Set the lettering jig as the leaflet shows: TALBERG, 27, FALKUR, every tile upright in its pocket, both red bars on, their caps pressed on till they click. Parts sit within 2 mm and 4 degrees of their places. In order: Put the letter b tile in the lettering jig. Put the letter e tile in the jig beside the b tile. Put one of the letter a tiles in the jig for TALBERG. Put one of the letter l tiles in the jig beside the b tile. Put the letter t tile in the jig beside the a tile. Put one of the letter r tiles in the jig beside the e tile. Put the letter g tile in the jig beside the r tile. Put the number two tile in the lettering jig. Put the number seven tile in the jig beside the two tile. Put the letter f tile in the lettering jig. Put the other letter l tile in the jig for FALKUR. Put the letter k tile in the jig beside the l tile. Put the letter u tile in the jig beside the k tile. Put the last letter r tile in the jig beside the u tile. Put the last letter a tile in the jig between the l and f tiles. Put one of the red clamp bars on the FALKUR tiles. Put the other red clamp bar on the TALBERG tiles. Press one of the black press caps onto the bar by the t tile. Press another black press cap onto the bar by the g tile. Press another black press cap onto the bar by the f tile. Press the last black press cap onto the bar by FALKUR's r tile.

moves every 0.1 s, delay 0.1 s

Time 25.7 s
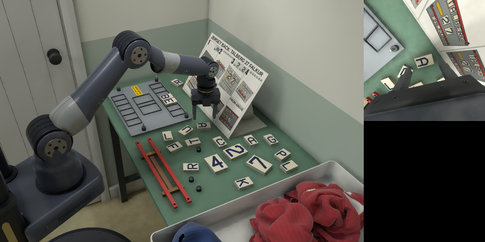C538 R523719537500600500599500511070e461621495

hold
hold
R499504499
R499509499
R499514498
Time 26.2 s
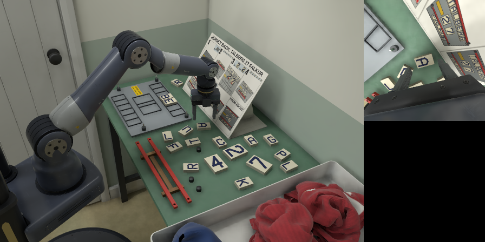C538 R523720537500600500599500511070e462621495

R499517498
R499515499
R499512499501500500494
R500507499
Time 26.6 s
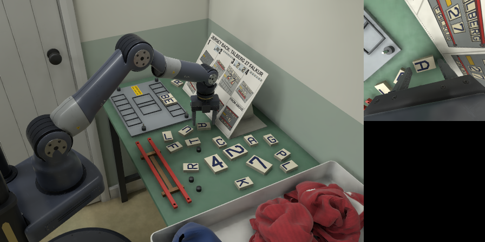C538 R523727537500600500599500511070e463624496

R500504499500500500480
hold
hold
hold
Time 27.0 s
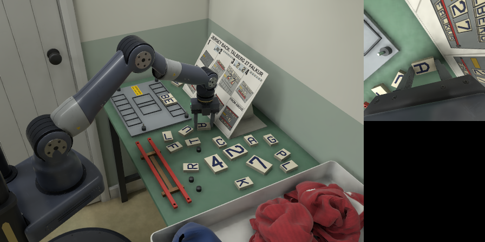C538 R523729537500600500599500511056e464625496

R499499500
R499493500500500499490
R499485500
R496473504500499500500
R491465511500498501500
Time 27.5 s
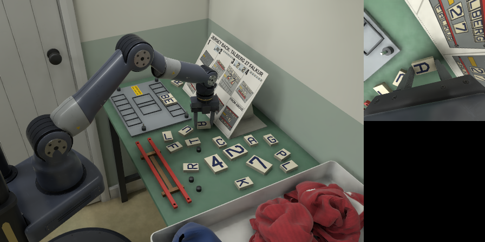C538 R523726537501600500599499511055e463623496

R483468522500496500500
R476478532500495500500
R469489541500494500500
R463496548500493500500
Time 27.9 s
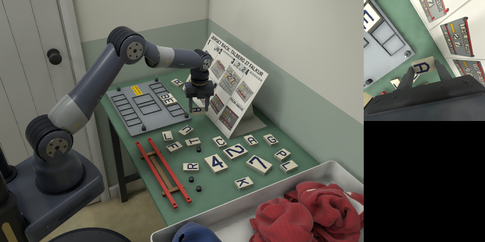C538 R516714546500600500599500517055e457618498

R461499551500492500500
R461500551501492500500
R462499551501492501500
R462499551500492501500
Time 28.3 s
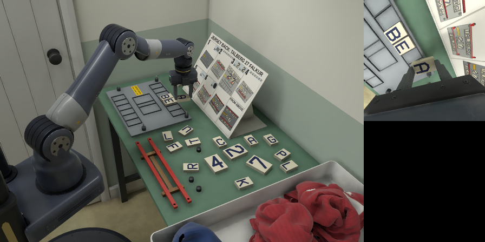C538 R499713568501600500596499528055e448621509

R462500551500492500500
R462500551501492500500
R467503544501493500500
R472507536501495500500
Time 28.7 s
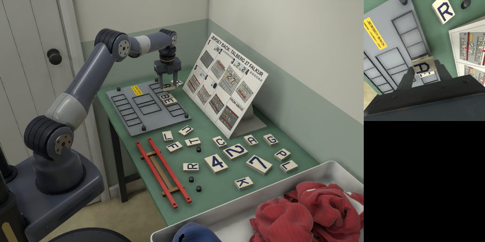C538 R482713591500600499592500540055e441631522

R481513525501496500500
R489516514
R495514506500499500500
R499508501
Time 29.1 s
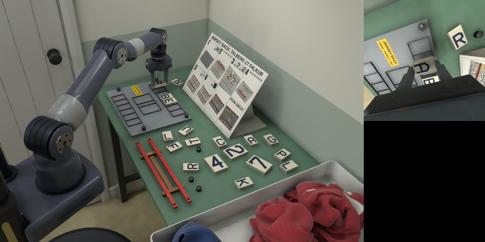C538 R473719603500600500589500545055e437642529

R500503499
hold
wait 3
R501499498
hold
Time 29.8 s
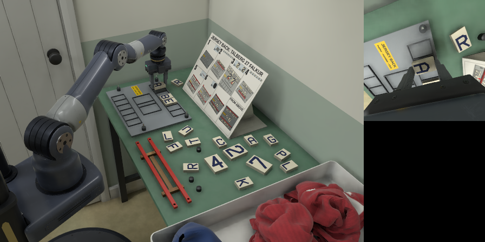C538 R473721604500600500589500545055e437644530

hold
hold
R501502498
R501506498
R500507499
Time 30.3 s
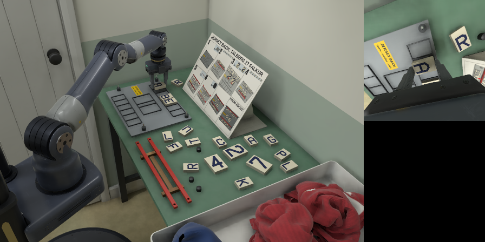C538 R473722604500600500589500545055e437644530

R500506499
R500505499
R500504498
R500502499
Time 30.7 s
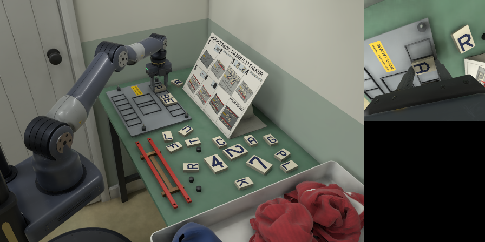C538 R473725604500600500589500545055e437645530

R500501499
hold
hold
R500500499500500500514
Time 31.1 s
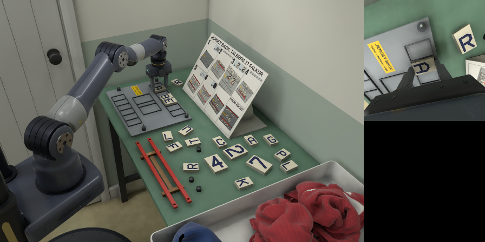C538 R473726604500600500589500545055e437645530

R500500499500500500509
hold
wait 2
R500498499
R500495499
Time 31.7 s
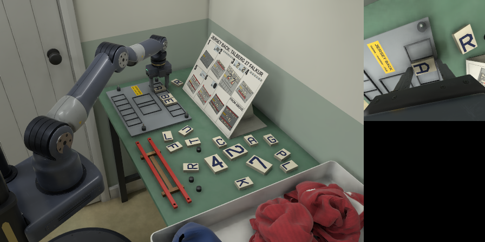C538 R473726604500600500589500545064e437646530

R500489499
R501481496500501500505
R501475491500505500500
R503477482500510500500
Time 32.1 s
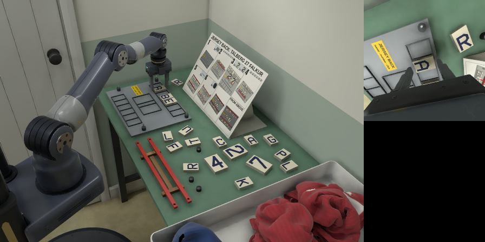C538 R473722603500600500589500545068e437643529

R504485471500517500500
R506492459500524500500
R507496450500530500500
R508498443500534500500
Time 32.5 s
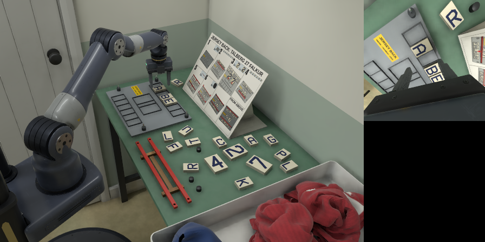C538 R475715592500600500598500521069e437627521

R508499440500536501500
R508499440500536501500
R509499441499535500500
R508499441499535500500
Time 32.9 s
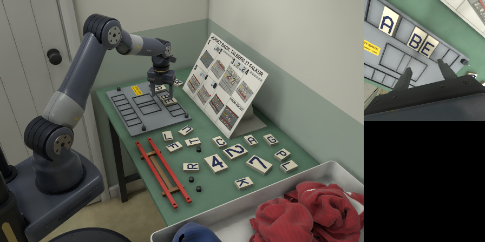C538 R479715566500600501595500468069e438611507

R508500441499536500500
R508499442499535500500
R508499443499534500500
R507499448500531500500
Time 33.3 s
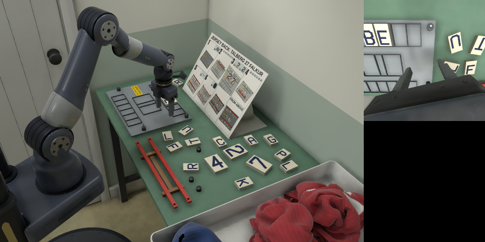C538 R483715541500600500565500424069e439601493

R506500458500525500500
R504503469499519501500
R503507481499512500500
R501509490500505500500
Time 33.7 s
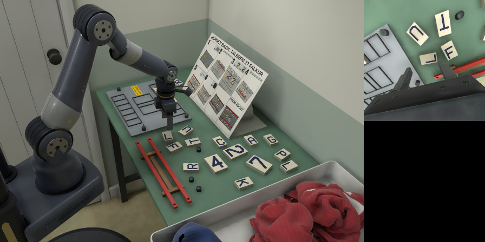C538 R486716522500600500529500404069e440597484

R500508496500502500500
R500505499
hold
hold
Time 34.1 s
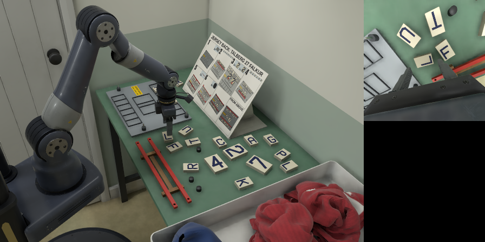C538 R486719519500600500524500403069e441598484

hold
hold
hold
R499500500
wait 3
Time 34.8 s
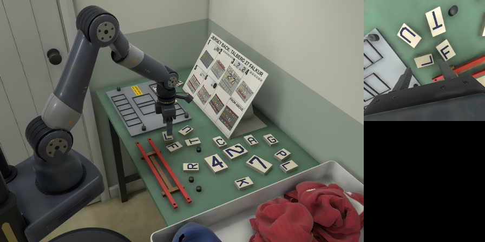C538 R486719520500600500524500403069e441598484

R499505500
R499510500
R499515500
R499516500
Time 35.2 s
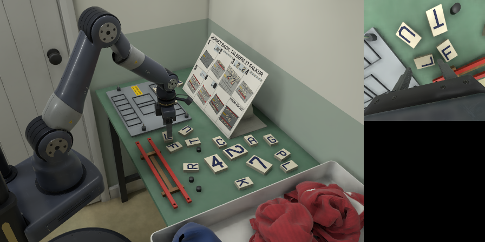C538 R486722520500600500524500403069e442599485

R499515500
R500512499500500500495
R500508499
R500504500500500500480
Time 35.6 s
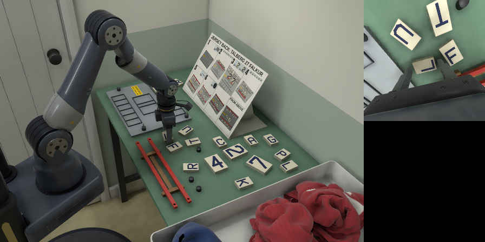C538 R486729520500600500524500403065e445602488

R500502500
hold
hold
R500499499
R500494499500500500490
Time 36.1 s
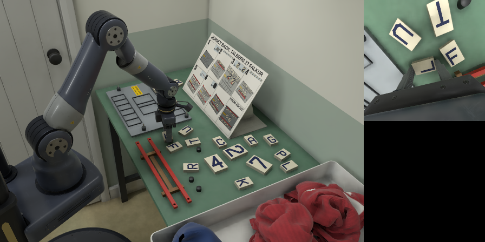C538 R486729520500600500524500403055e446603489

R499486500
R499474505500503500500
R498466512500506500500
R497470523500512500500
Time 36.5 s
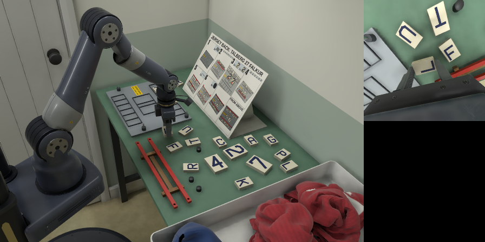C538 R486721522500600500521500402055e443600487

R496479535500518500500
R495488547500524500500
R494496554500528500500
R494499559500531500500
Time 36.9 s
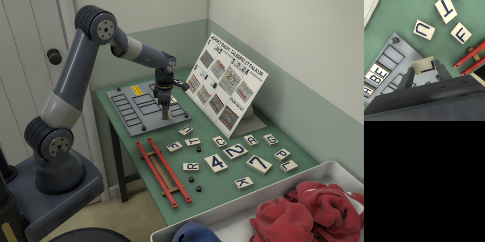C538 R484713539500600499491499400055e439600491

R494500560501531500500
R493500559501531500500
R493500559501531500500
R494499558501530500500
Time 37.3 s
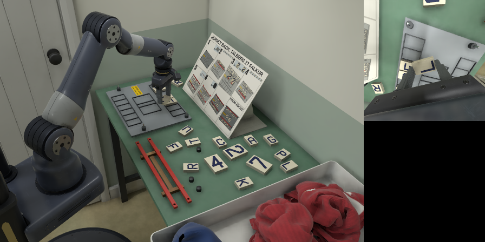C538 R481713566500600499446499416055e439610505

R494499556501530500500
R495501548500526500500
R496504539500521500500
R497509526501514500500
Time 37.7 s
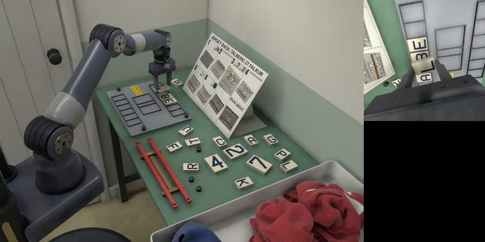C538 R478714589500600499417499445055e438625519

R498513515501508500500
R500511506
R501507501
hold
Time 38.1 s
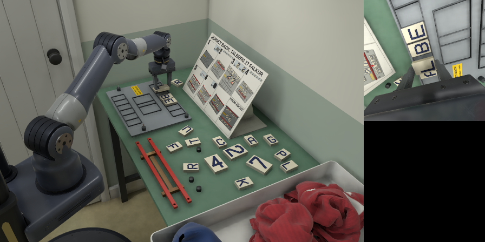C538 R477719595500600500411500454055e439634524

R500500498
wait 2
R500499499
hold
R500500499500501500500
R499501499
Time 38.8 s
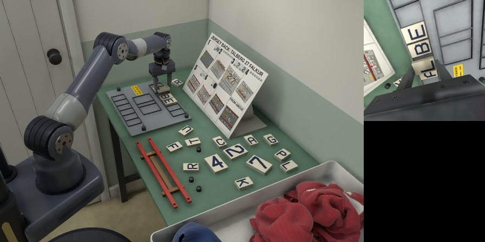C538 R478720595500600500411500454055e439634524

R499502499
R499503499
R500502499
R500501499
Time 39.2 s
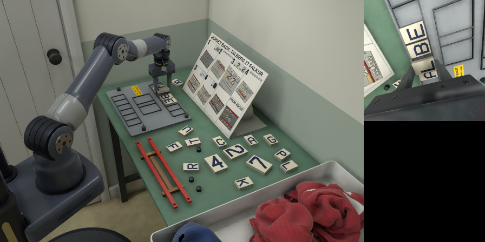C538 R477721595500600500411500455055e439635525

hold
hold
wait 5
R500502498
R501505498
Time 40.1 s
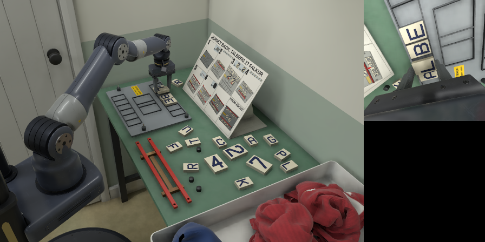C538 R477721595500600500411500455055e439635525

R501507498
R500506498
R500505498
R500504499
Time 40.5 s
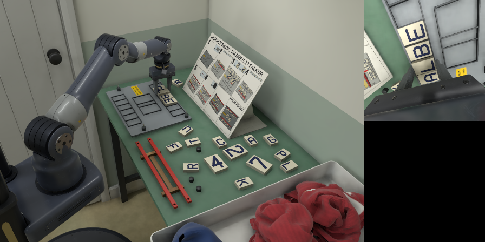C538 R478724595500600500411500455055e439636525

R500503499
R500502499
R500501499
hold
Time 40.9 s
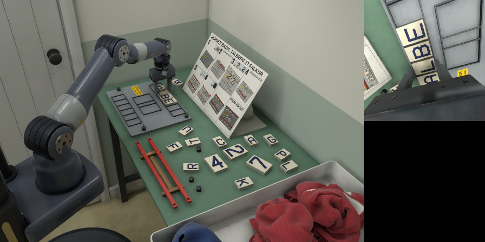C538 R478726595500600500411500455055e440637525

hold
R500500499500500500514
R500499499500500500509
hold
R500499499
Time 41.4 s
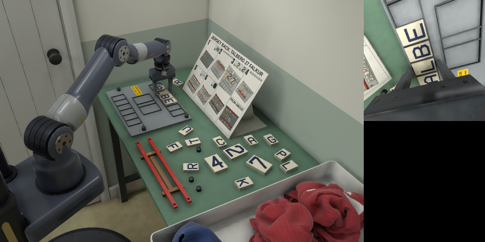C538 R478726595500600500411500455064e440637525

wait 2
R500495499
R500489499
R499481496
R497475491500499500500
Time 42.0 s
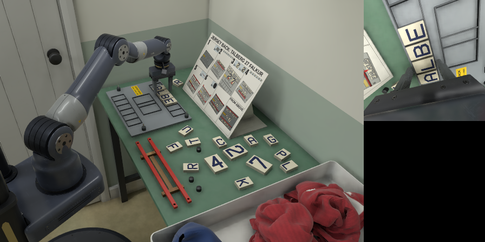C538 R478723595500600500411500455064e439636525

R495477482500498500500
R492486471500497500500
R488493460500495500500
R485497450500494500500
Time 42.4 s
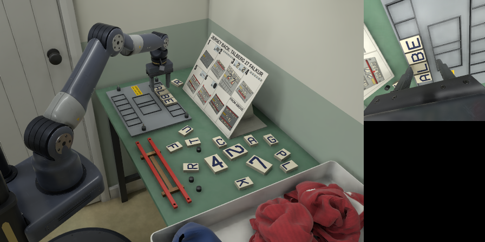C538 R475715585500600500413500451064e437624519

R484499444500494500500
R483499442500493500500
R482499441499493500500
R483499441499493500500
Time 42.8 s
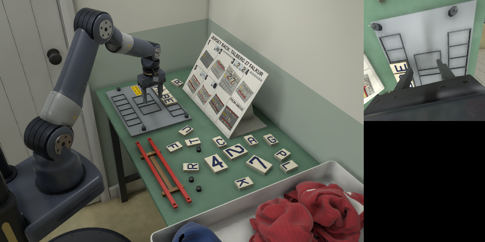C538 R468715561500600501418501443064e433607505

R483500442500493500500
R483500442500494501500
R484499448499494501500
R487500457499495500500
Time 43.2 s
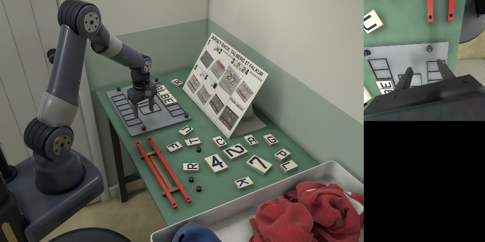C538 R461715536500600501424500435064e428595491

R491503469499496500500
R494507480
R497509490500499500500
R499508496
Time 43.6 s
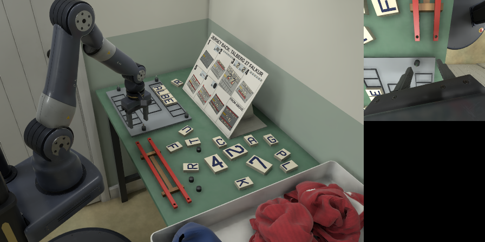C538 R457717524500600500428500431064e425591484

R500505499
R500502499
hold
hold
hold
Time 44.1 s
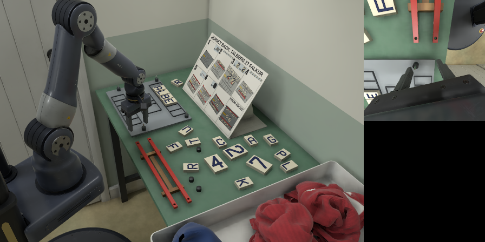C538 R457719524500600500428500431064e426592485

hold
hold
R500500500
hold
R500500500
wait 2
B503500495
B510500481
B518500467
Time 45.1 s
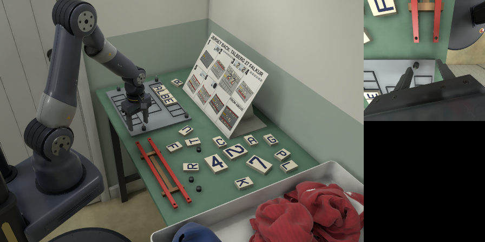C538 R458719524500600500428500431064e427592485

B521500463
B516500472
hold
B501500497
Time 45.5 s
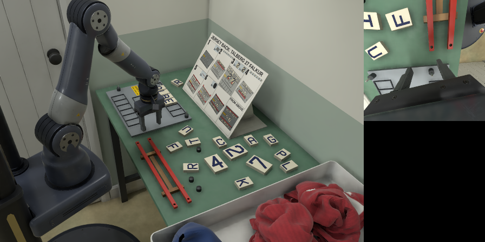C538 R471720523500600500421500438064e436592487

B500500498
B502500496
B503500495
B504500493
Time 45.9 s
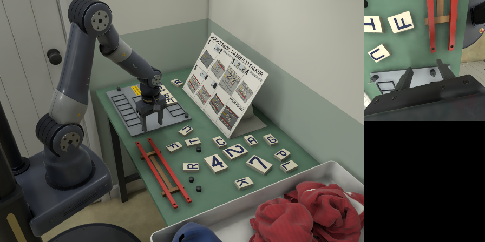C538 R471719523500600500421500439064e437592487

B505500492
B505500491
B506500489
B507500488
